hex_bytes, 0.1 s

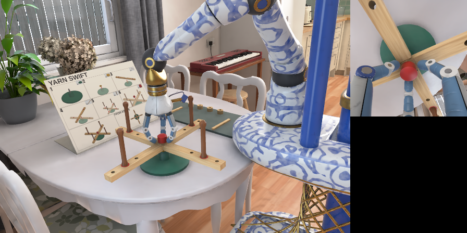R -68 401 832, 1 100 0, -10 0 -100, 39, tips 0 -27 146, 24 14 147, -24 14 147. Base. Camera 499, -2 37 93, 100 6 0

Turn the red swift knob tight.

8008008008017F4575B96800800800800800800800800800800800800
